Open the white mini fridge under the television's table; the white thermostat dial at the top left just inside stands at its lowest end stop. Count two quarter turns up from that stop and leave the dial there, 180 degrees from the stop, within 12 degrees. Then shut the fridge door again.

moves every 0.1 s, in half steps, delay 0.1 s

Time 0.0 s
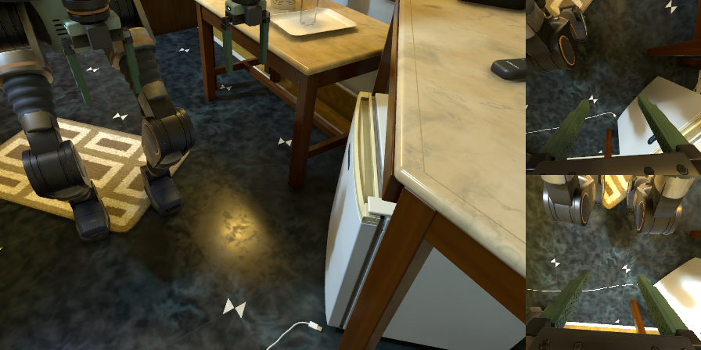C542 R429587398500600499585500553080e359541402 L491593448500600501585499552080e458535511

hold
R500504500 L500504500
R500512500e500512500 L500512500e500512500
R500524500e500526500 L500524500e500526500
R500536500e500538500 L500536500e500538500
R500546500e499542502 L500546500e500542500
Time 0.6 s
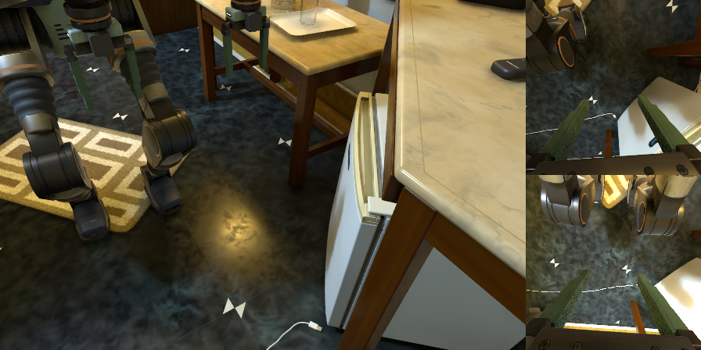C542 R429593398500600499585500553080e359546402 L491599448501600500585499552080e457540511

R500554500e497542500 L500554500e498542499
R500548500e497540500 L500548500e498540499
R500538500e500540500 L498536499e500540500
R500540500e500542500 L500538500e500542500
R500540500e500542500 L500542500e500542500
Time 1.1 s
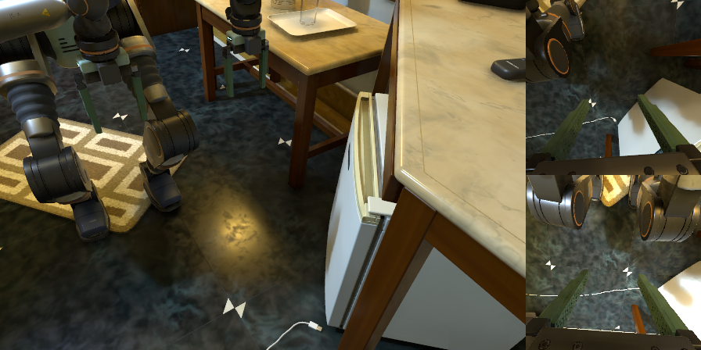C542 R429604398500600499585500553080e359556403 L490610448501600500585499552080e457549510

R500540500e500540500 L500542500e500540500
R500538500e500540500 L500538500e500540500
R500542500e500540500 L500540500e500540500
R500540500e500540500 L500542500e500540500
R500538500e500540500 L500538500e500540500
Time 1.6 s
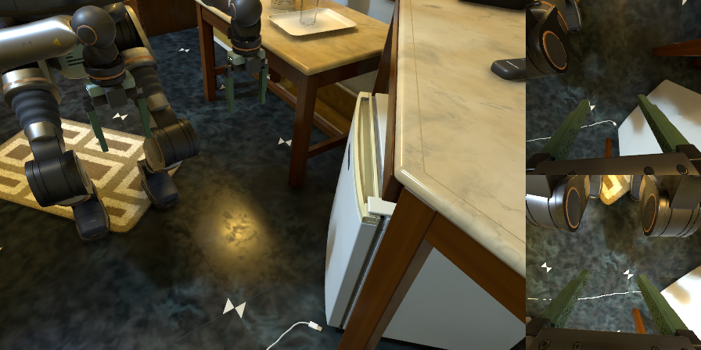C542 R429617398500600499585500553080e359569403 L491623448500600501585499552080e457563510

R500538500e500540500 L500538500e500540500
R500540500e500540500 L500540500e500540500
R500538500e500540500 L500538500e500540500
R500536500e500540500 L500536500e502540501
R500526500e501540498 L500528500e503540500
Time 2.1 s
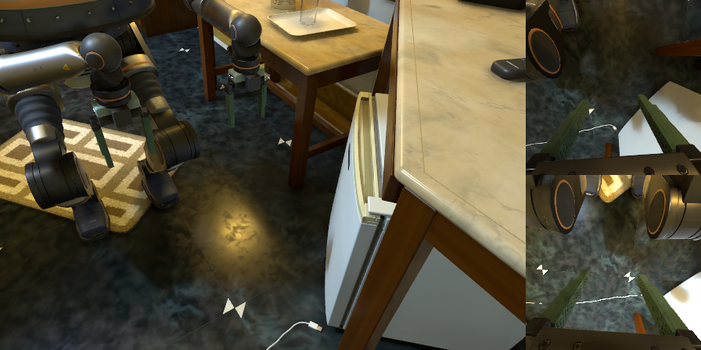C542 R429627398500600499585500553080e359578403 L491632448500600500585499552080e457572510

R500516500e501526498 L500516500e502526501
hold
hold
hold
hold
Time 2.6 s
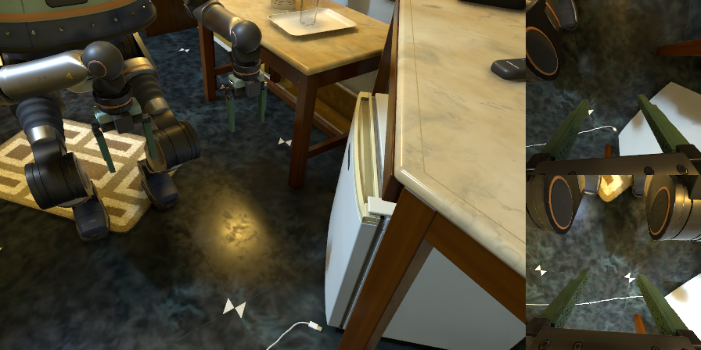C542 R429629398500600499585500553080e359583402 L491635448501600500585499552080e458577511

hold
L501500496500502500500
L507498485497508498500
L515496471495516496500e531496496
L523494457492524497500e550492493
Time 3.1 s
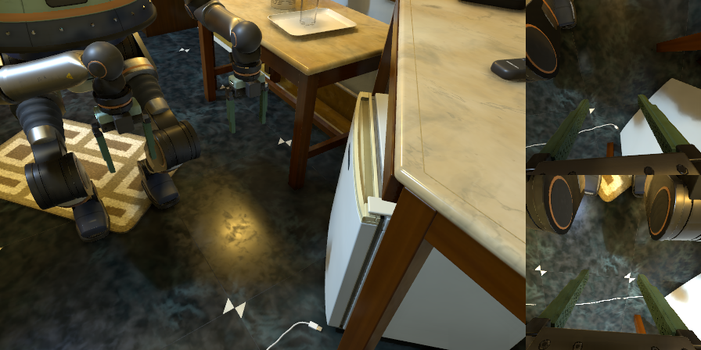C542 R429629398500600499585500553080e359583402 L492635445502600498589499546080e461577510

L530490447489530494500e561486489
L536486440489536491500e574480486
L543484440491540488500e583470483
L550480445493542487500e591460484
L558478454495542486500e592448485
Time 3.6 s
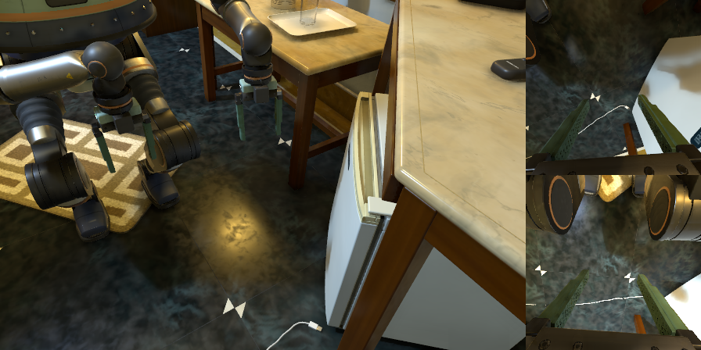C542 R429629398500600499585500553080e359583402 L501632431507599490598495517080e477573506

L568476467498540486500e588438487
L579472482499536484500e584426492
L588470500502532484500e577418498
L597466514505526484500e566412503
L602462528505518484500e552412507
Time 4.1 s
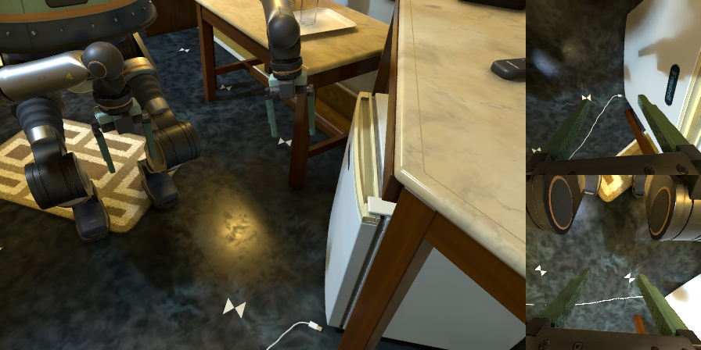C542 R429629398500600499585500553080e359584402 L521625425517598486597481483080e500555502

L604458539507512485500e540414513
L594456544505506486500e527424513
L589454548503502487500e519426517
L575460547503500490500e512442514
L563464543503498490500e505452516
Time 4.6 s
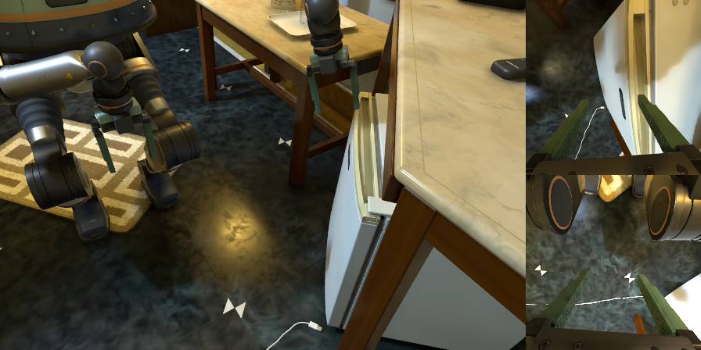C542 R429629398500600499585500553080e359583402 L548614437528595489592470474080e510532506

L544474531503498492500e503468510
L525484519501498496500
L511494509
hold
hold
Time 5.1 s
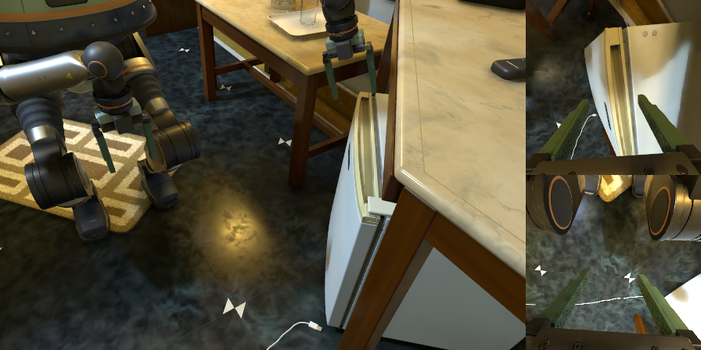C542 R429629398500600499585500553080e359583402 L556609442533594491591466475080e511524508

hold
R494494498 L500510500500500500460
R486488495 L503518500500500500460
R479480489 L503522500500500500460
R469474484 L503522500500500500460
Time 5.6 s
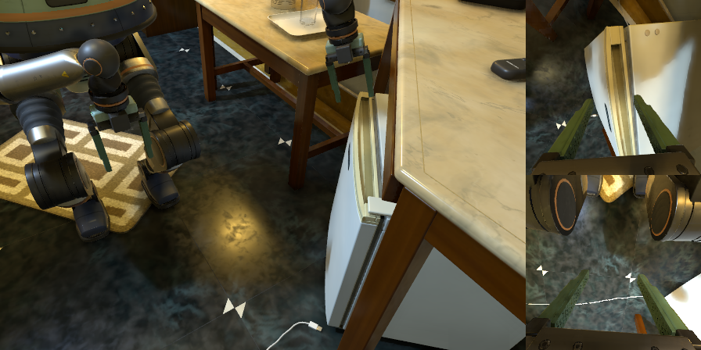C542 R427628397500600499585500553080e358584402 L557611442533594491591466475062e511526508

R462468481 L504522498500500500466
R457464477 L504520498
R457464477 L503520500
R459464478e469492461 L504522498
R460466480e465480433 L507528498
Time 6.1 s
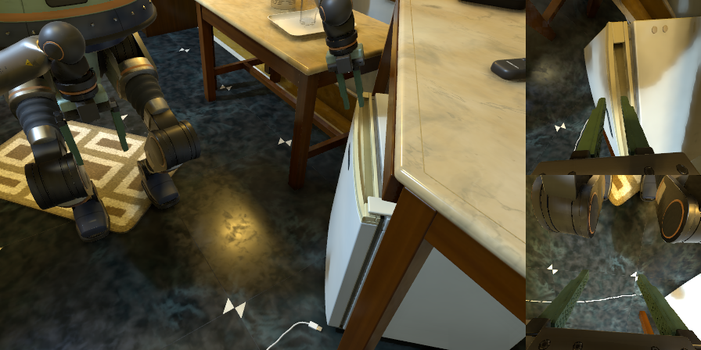C542 R416618392501600499585500553080e350584399 L558617442533594490591466475024e511529506

R463472482e468474430 L510530497
R474480488e478480450 L511532496
R485486493e488488473 L510528497
R492492497e495494486 L497516500501498498500
L482506501500494500500
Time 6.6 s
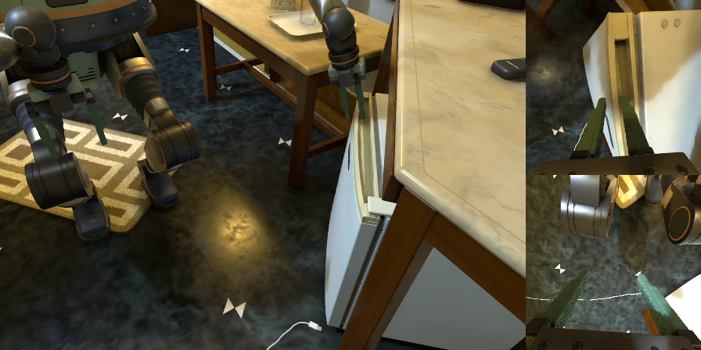C542 R409612389501600499585500553080e343579385 L560625441533594491591466475024e511535503

L473500502500490500500
L460502502502488501500
L439504501502484504500
L420504499500478507500
L411502495500472510500
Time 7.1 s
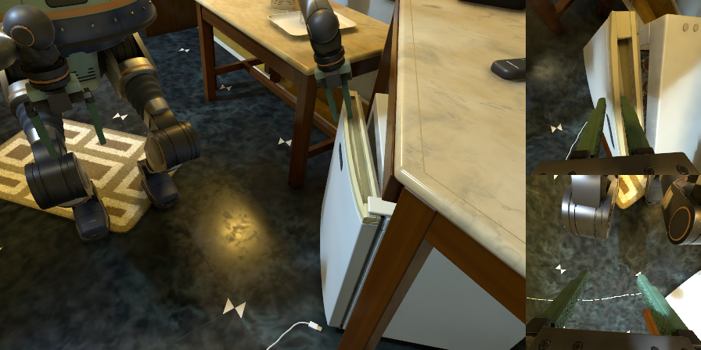C542 R409612389500600499585500553080e343579384 L547625442533594496594467488024e510535504

L403502489500468513500
L397502479499466517500
L401502472499466517500
L403502466498466516500
L406502461496466515500
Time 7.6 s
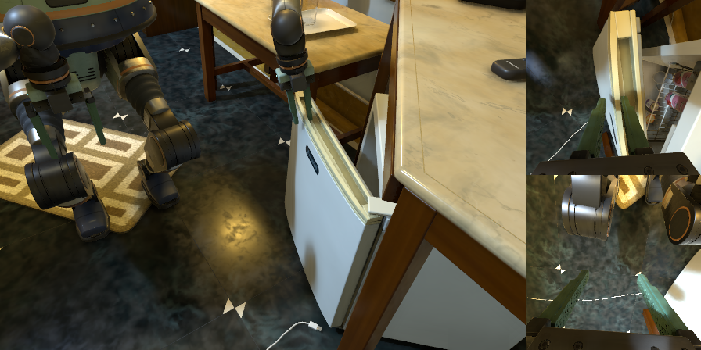C542 R409612389500600499585500553080e343579385 L523624437522597504596477516024e509540502

L408502452496466512500
L409504445497464508500
L413504439498464503500e479556439
L419504435499466502500
L427504434499468502500
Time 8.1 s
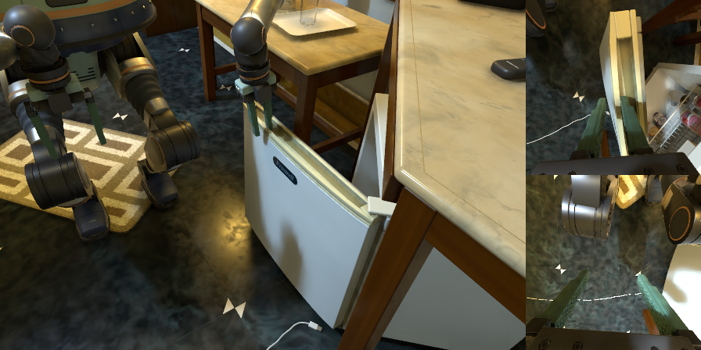C542 R409612389500600499585500553080e343578385 L496624422514599509585484550024e503557486

L431504432499468502500
L443502436500470500500
L454502445500476500500
L465502453499480502500
L472502458499482502500
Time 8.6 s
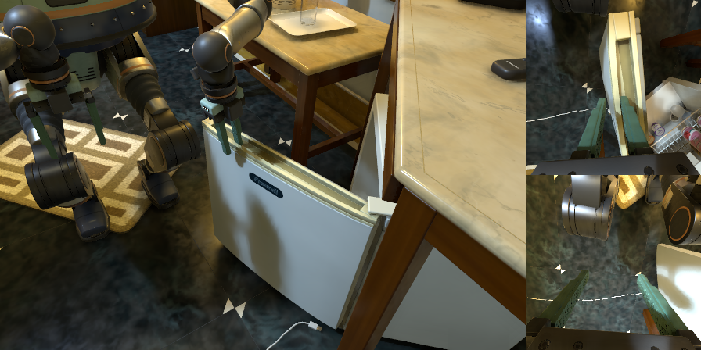C542 R409612389500600499585500553080e343578385 L483624407511599512570484569024e495566470

L477502465500486500500
L480502470500488500500
L485502476499490502500
L487502480499492502500
L494502488
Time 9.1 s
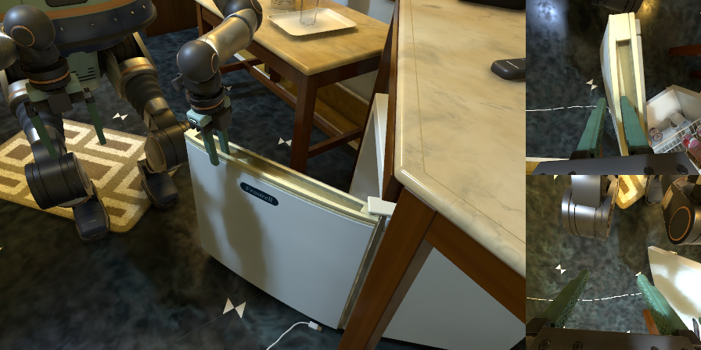C542 R409612389500600499585500553080e343578385 L477624399510599513561484578024e489568460

hold
hold
hold
L502484501
L503466502
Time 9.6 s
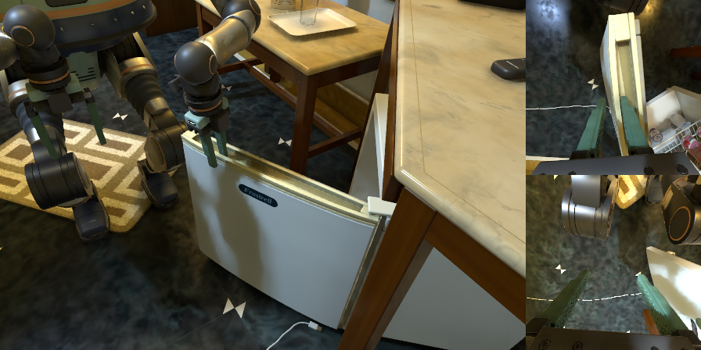C542 R409612389500600499585500553080e343578385 L476624398509599513560484578024e488568458

L510452507e530476500
L517452521498502499500e550460510
R500500500 L536462545500504497500e565448540
L558476569501504496500e565446570
L576490586500506490500e554452591
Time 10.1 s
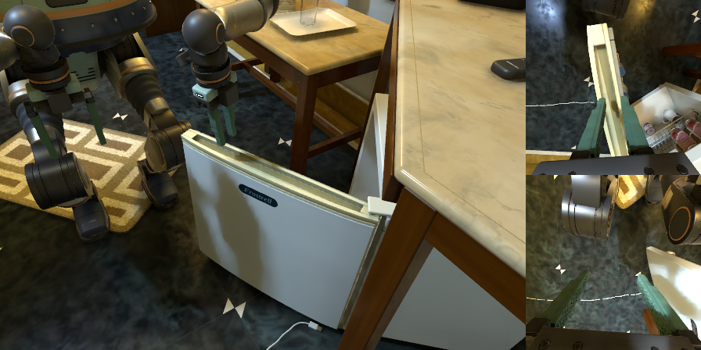C542 R409612389500600499585500553080e343579385 L483613405511599512562484577024e499560462

L582500590499508484500e538456602
L590506589498510476500e528454602
L596508581496512466500e520450593
L604514575496512456500e510456586
L612516571494514448500e500464576
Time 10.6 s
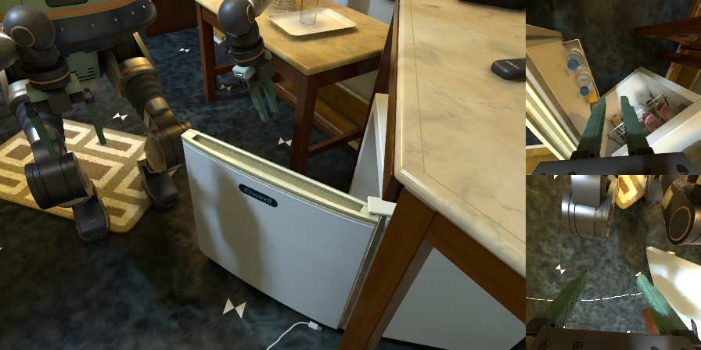C542 R409612389500600499585500553080e343578385 L507613428534594507564472572024e509547488

L613516563493514440500
L612516561492514431500
L606516553492514431500
L601516549493514430500
L598514543493512430500
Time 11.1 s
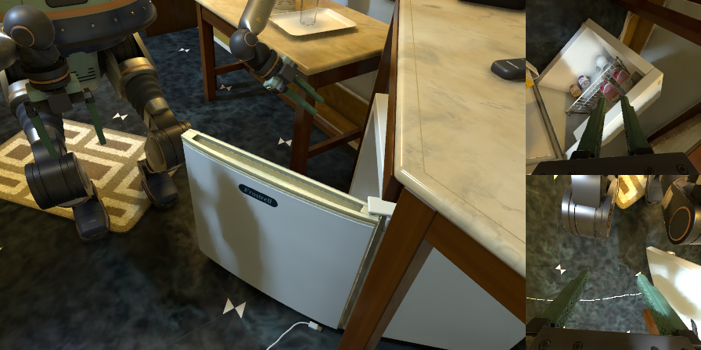C542 R409612389500600499585500553080e343579385 L538618444581558492547443567024e508541504

L599512535492512431500
L593508520492510438500
L584504509493508447500e476558456
L568500499495504464500
L550498493497502480500
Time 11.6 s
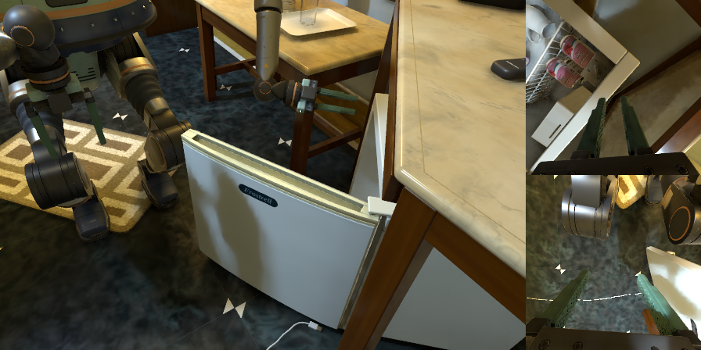C542 R409612389500600499585500553080e343578385 L563621450598505480518429568024e501555499

L528500496
L510500497
hold
hold
hold
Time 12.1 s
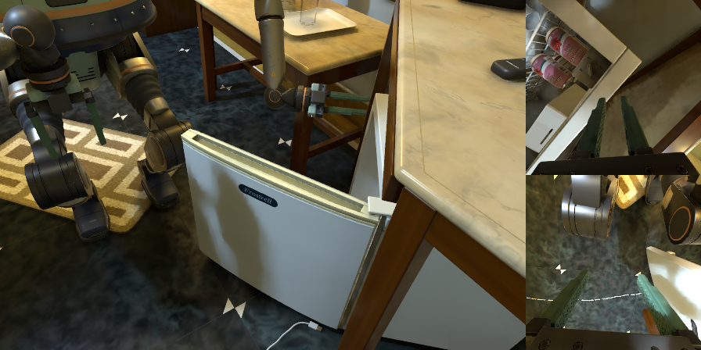C542 R409612389500600499585500553080e343578385 L568620449598500480515429569024e500558495

R500506500e500508500 L500506500e501508498
R500520500e500522500 L500522500e501522498
R500536500e500536500 L500538500e498538499
R500548500e499542502 L500546500e495546496
R500550500e496542502 L500548500e496548495
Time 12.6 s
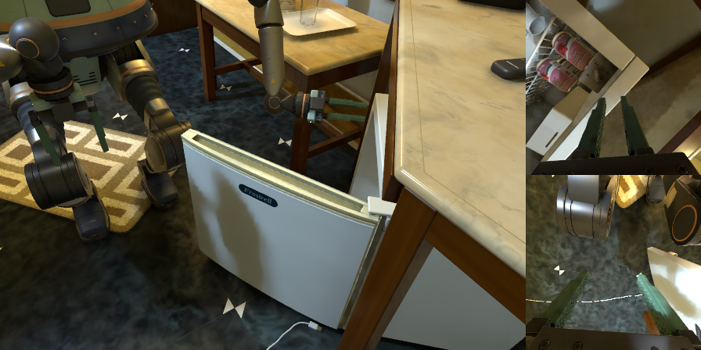C542 R409619389500600499585500553080e342585385 L568628449598500480515429569024e500566494

R500546500e497540500 L500546500e496546495
R500540500e500540500 L500540500e500542497
R500530500e504540498 L502530501e505532504
R500514500e505528496 L502514501e507518508
hold
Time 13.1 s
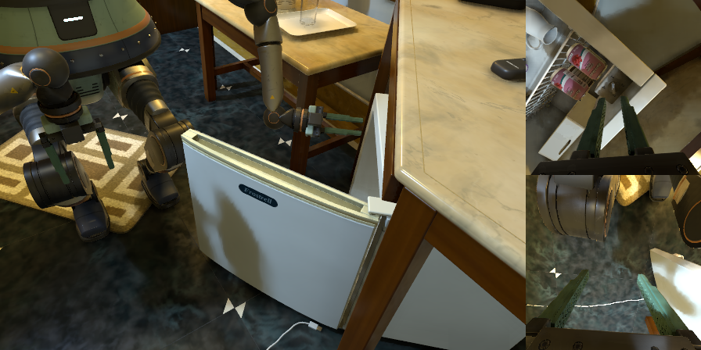C542 R409629389500600499585500553080e342594385 L568637449598500480514429569024e500575494

hold
hold
hold
L514502498500500500495
L529502495498500499500
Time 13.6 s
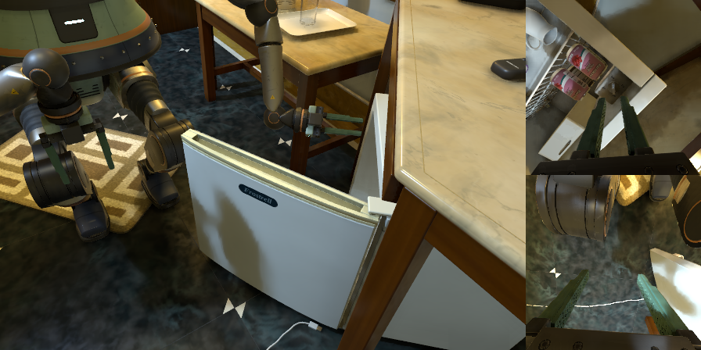C542 R409628389500600499585500553080e343595385 L569637449598500480515429569024e500575495

L538500494
L539502495
L540500493
L539500492
L535500494
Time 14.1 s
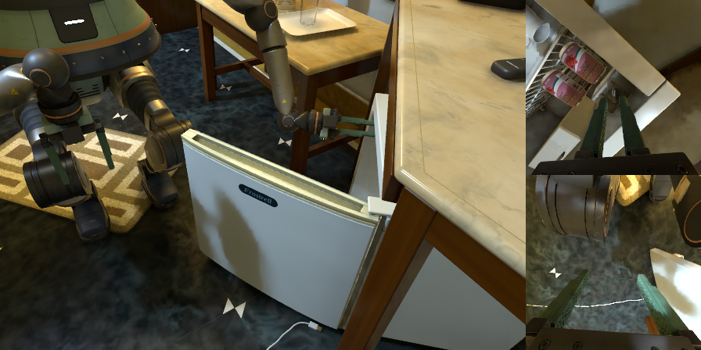C542 R409629388500600499585500553080e343595385 L579638447598499480514430570019e500577490

L529500495
L515500497
hold
hold
L500500500500500500481
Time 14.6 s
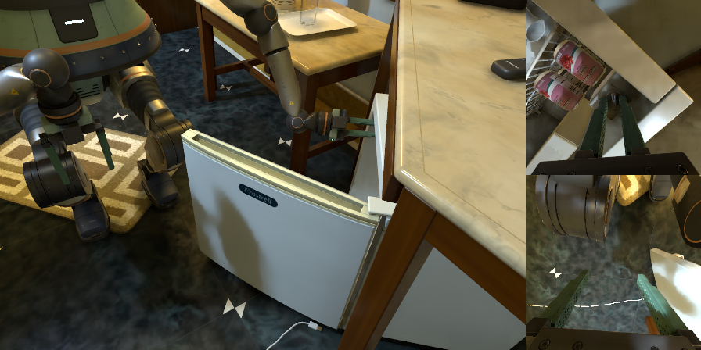C542 R409629388500600499585500553080e343595385 L584638446598500480514430570019e500578486

hold
hold
hold
hold
hold
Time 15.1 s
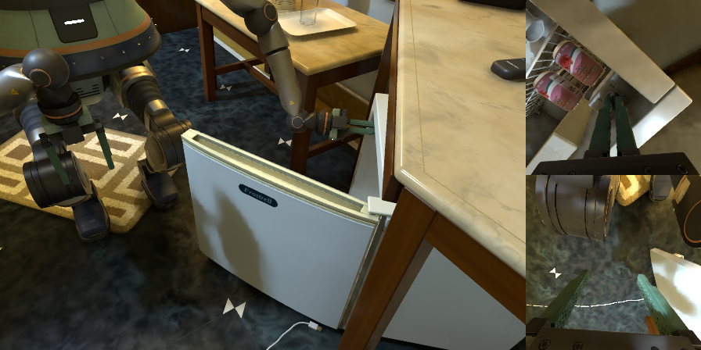C542 R409629388500600499585500553080e343595385 L584637446598499480514429569006e500578486

L500502497506500499500
L500502497538500494500
L500502497573500487500
L500502497595500485500
L500502497605498482500
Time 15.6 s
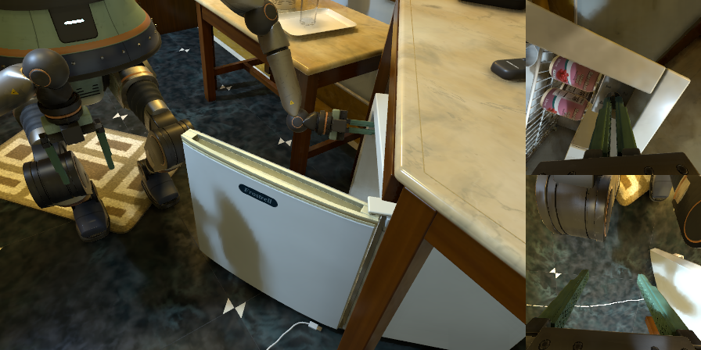C542 R409629388500600499585500553080e343595385 L584637446598499479508408538006e500578486

L500502497606498480500
L500502497607498481500e509492489
L500502497607498481500
L500500497607498481500
L500500497609498480500
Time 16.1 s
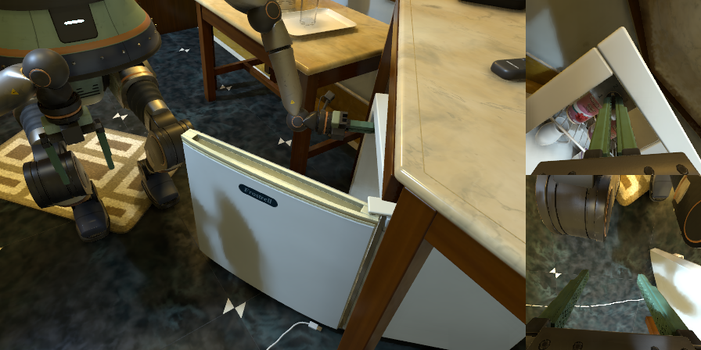C542 R409629388500600499585500553080e343595385 L584638446598501479487425435006e502575485

L501500496606498480500
L501500496609498480500
L501500496609498480500
L501500496609498480500
L499500494607500481500
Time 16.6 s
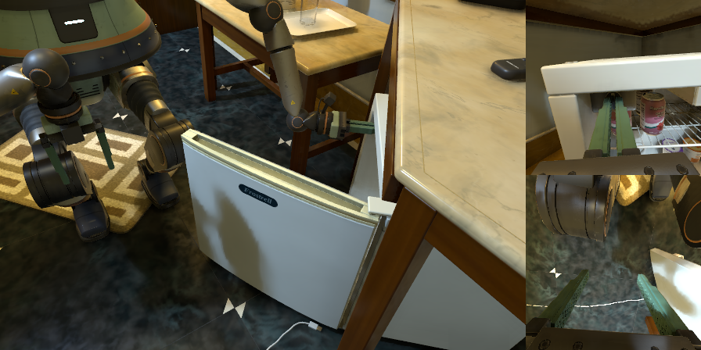C542 R409629388500600499585500553080e343595385 L584638446598500480480509402006e503574483

L499500494596500483500e507494485
L499500494584498486500
L499500494549498492500
L499500494517500498500
hold
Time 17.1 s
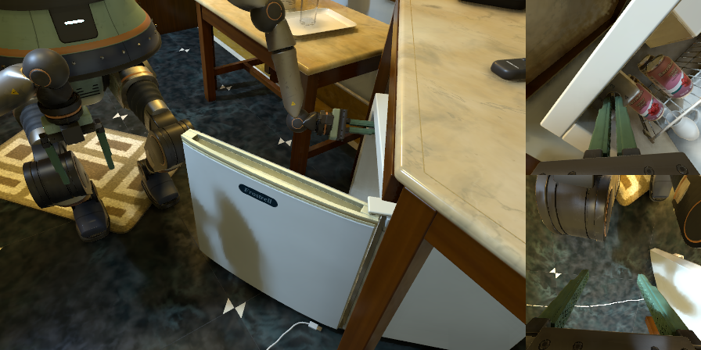C542 R409629388500600499585500553080e343595385 L584638447598500480486571431006e504573481

hold
L500500500500500500500
hold
hold
hold
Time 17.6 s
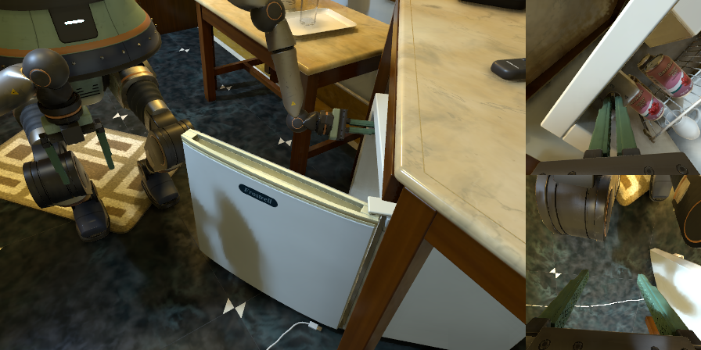C542 R409629388500600499585500553080e343595385 L584638447598500480486571431006e504573481

L500500500500500500514
L500500497500500500510
L499500494
hold
hold
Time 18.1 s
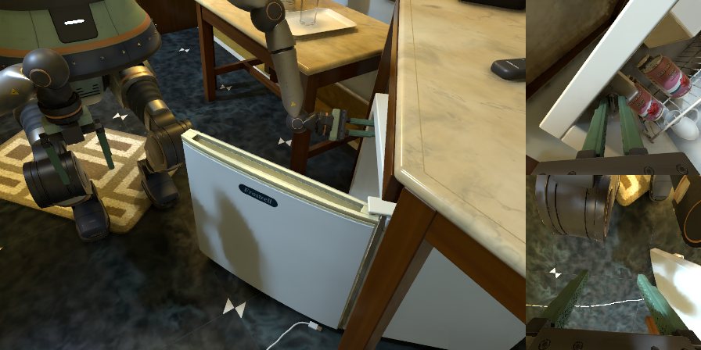C542 R409629388500600499585500553080e343595385 L584638446598500480486571431016e504573480

L499500502
L490500503
L475500506
L461500508
L447500510
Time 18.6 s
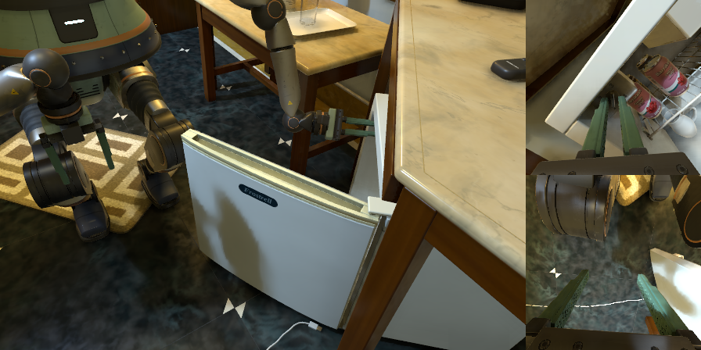C542 R409629388500600499585500553080e343595385 L580638447598500480486571431016e504573482

L439500511498500506500
L430500509491500521500
L425498506486500535500
L419492501480498545500
L414488494476494555500
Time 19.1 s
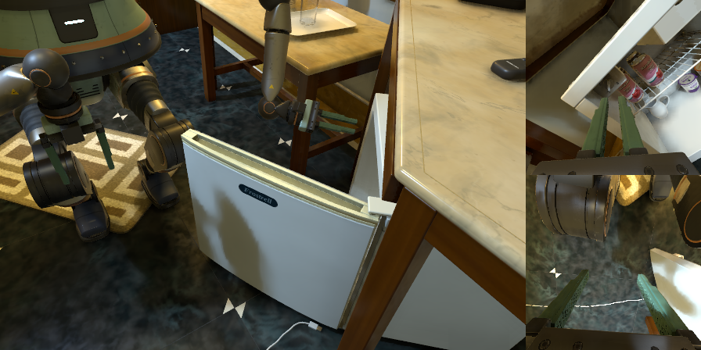C542 R409629388500600499585500553080e343595385 L561637450596518480473562426016e508565492

L408482485473488562500
L404474474469480567500
L399468468465474569500
L395466463465466569500
L393464459466458564500
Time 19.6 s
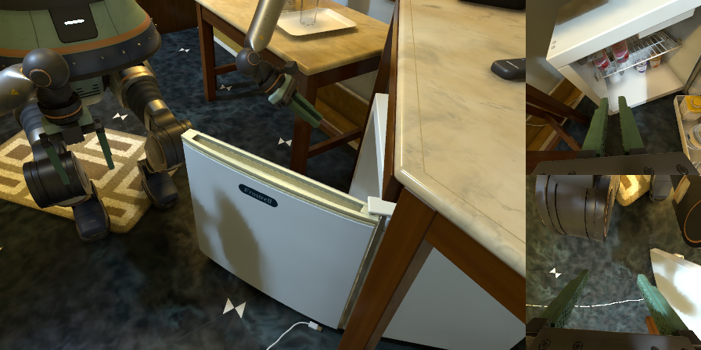C542 R409629388500600499585500553080e343595385 L535630445573567485464518408016e512546505

L390462459467450560500
L387460457469444554500
L384460454472438547500e513514460
L384462451474434541500e514528443
L390466443476434532500e511544423
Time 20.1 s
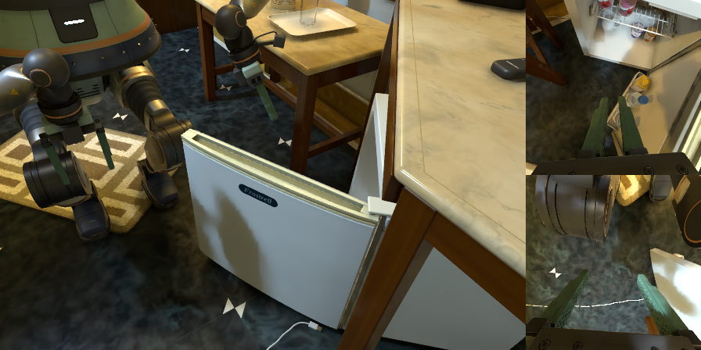C542 R409629388500600499585500553080e343595385 L504619434539592490516483403016e513544501

L395472433479436524500
L405480420483436519500
L415486410483438515500
L426492403484442511500e467548369
L431500399486444509500e467516369
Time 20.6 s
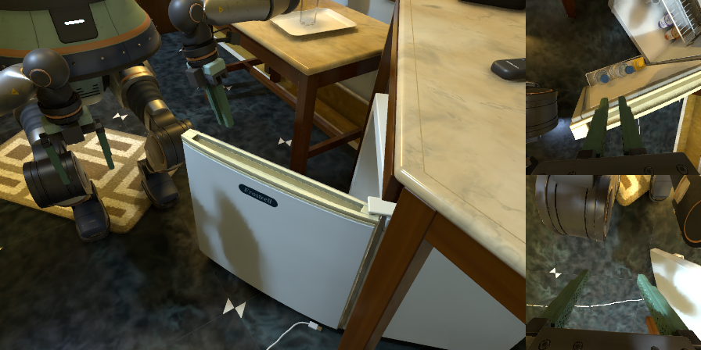C542 R409628388500600499585500553080e343595384 L476612410525596492574475438016e510562466

L439508405488450506500e468492380
L451522422489460504500e467498412
L471550453490468503500e472518461
L492568484492476501500
L504566501494488501500
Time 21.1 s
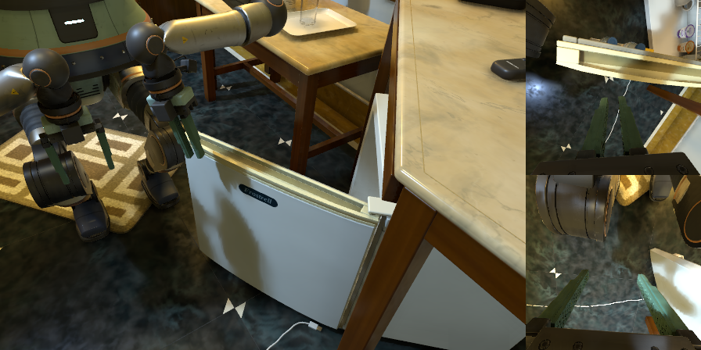C542 R409628388500600499585500553080e343595385 L465620394525597493592474469016e502563447

L505554506
L504528505
hold
hold
L508500516
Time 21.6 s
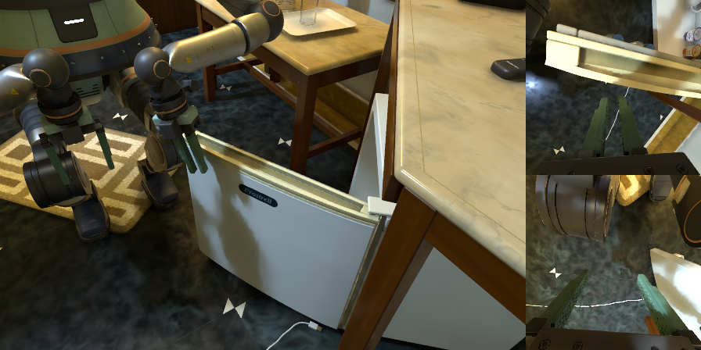C542 R409629388500600499585500553080e342595385 L466629395525597492593474473016e501567449

L517500533
L527500551
L537500564
L552502580501500496500
L561502582
